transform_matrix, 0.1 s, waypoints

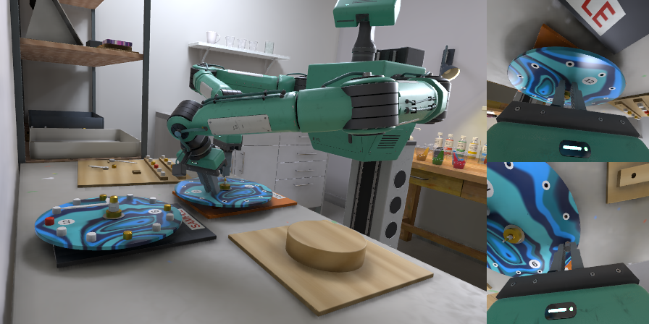R 491 -83 61, 0 0 -100, -8 -100 0, 12. L 594 46 52, -47 -26 -84, 50 -87 0, 13. Base. Camera 962 799 292, -51 -84 -19, -86 50 8
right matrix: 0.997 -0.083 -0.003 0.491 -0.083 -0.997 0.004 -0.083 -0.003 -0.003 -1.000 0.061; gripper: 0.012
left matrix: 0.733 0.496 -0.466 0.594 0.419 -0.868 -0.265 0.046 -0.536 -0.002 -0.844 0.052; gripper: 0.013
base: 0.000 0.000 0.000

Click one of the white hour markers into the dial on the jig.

right matrix: 0.997 -0.083 -0.001 0.492 -0.083 -0.997 0.004 -0.084 -0.001 -0.004 -1.000 0.050; gripper: 0.000
left matrix: 0.735 0.497 -0.461 0.594 0.420 -0.868 -0.265 0.046 -0.532 0.001 -0.847 0.045
base: 0.000 0.000 -0.001
